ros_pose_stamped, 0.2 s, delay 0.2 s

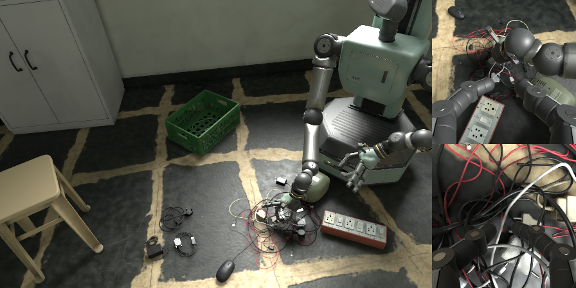R 661 -63 48, 47 -12 -87, 0 -99 14, 16, tips 0 -18 145, 23 103 129, 0 16 147, -23 103 129. L 486 103 368, 50 -58 -64, -77 -64 -1, 22, tips 0 21 145, 23 -103 129, 0 -18 146, -23 -103 129. Camera 1421 383 1405, -48 -54 -69, -68 73 -9
right_pose: {position: {x: 0.6605, y: -0.0627, z: 0.0476}, orientation: {x: 0.968, y: 0.019, z: 0.241, w: 0.069}}
right_gripper: {position: 0.0158}
right_thumb: {thumb_x: 0.0000, thumb_y: -0.0175, thumb_z: 0.1449}
right_index: {index_x: 0.0230, index_y: 0.1026, index_z: 0.1289}
right_middle: {middle_x: 0.0000, middle_y: 0.0160, middle_z: 0.1466}
right_ring: {ring_x: -0.0230, ring_y: 0.1027, ring_z: 0.1291}
left_pose: {position: {x: 0.4856, y: 0.1025, z: 0.3681}, orientation: {x: 0.820, y: -0.386, z: 0.385, w: 0.174}}
left_gripper: {position: 0.0218}
left_thumb: {thumb_x: 0.0000, thumb_y: 0.0211, thumb_z: 0.1450}
left_index: {index_x: 0.0230, index_y: -0.1027, index_z: 0.1290}
left_middle: {middle_x: 0.0000, middle_y: -0.0184, middle_z: 0.1462}
left_ring: {ring_x: -0.0230, ring_y: -0.1027, ring_z: 0.1290}

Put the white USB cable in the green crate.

right_pose: {position: {x: 0.6596, y: -0.0628, z: 0.0270}, orientation: {x: 0.968, y: 0.019, z: 0.241, w: 0.070}}
right_thumb: {thumb_x: 0.0000, thumb_y: -0.0174, thumb_z: 0.1450}
right_index: {index_x: 0.0230, index_y: 0.1029, index_z: 0.1285}
right_middle: {middle_x: 0.0000, middle_y: 0.0159, middle_z: 0.1467}
right_ring: {ring_x: -0.0230, ring_y: 0.1029, ring_z: 0.1293}
left_pose: {position: {x: 0.4857, y: 0.1027, z: 0.3680}, orientation: {x: 0.820, y: -0.386, z: 0.385, w: 0.174}}
left_gripper: {position: 0.0215}
left_thumb: {thumb_x: 0.0000, thumb_y: 0.0207, thumb_z: 0.1445}
left_index: {index_x: 0.0230, index_y: -0.1030, index_z: 0.1291}
left_middle: {middle_x: 0.0000, middle_y: -0.0188, middle_z: 0.1463}
left_ring: {ring_x: -0.0230, ring_y: -0.1030, ring_z: 0.1291}
